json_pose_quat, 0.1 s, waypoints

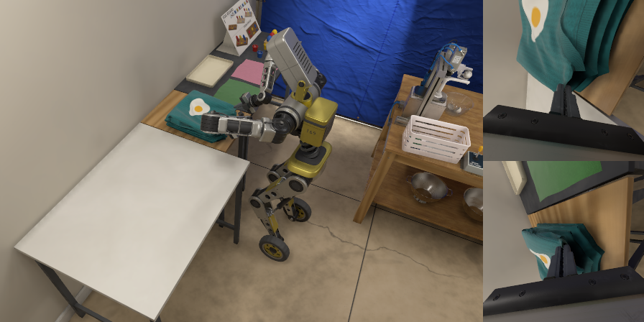R 433 -75 92, 78 6 -62, -61 -5 -79, 3. L 410 155 91, 79 6 -62, -61 -5 -79, 3. Base. Camera -376 1350 1385, 32 -61 -73, -86 -51 4
{"right": {"position": [0.433, -0.075, 0.092], "rotation": [0.321, -0.662, 0.609, -0.298], "gripper": 0.003}, "left": {"position": [0.410, 0.155, 0.091], "rotation": [0.321, -0.662, 0.608, -0.298], "gripper": 0.003}, "base": [0.000, 0.000, 0.000]}

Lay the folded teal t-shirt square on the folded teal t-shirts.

{"right": {"position": [0.432, -0.076, 0.086], "rotation": [0.320, -0.663, 0.610, -0.294], "gripper": 0.006}, "left": {"position": [0.409, 0.155, 0.085], "gripper": 0.005}}
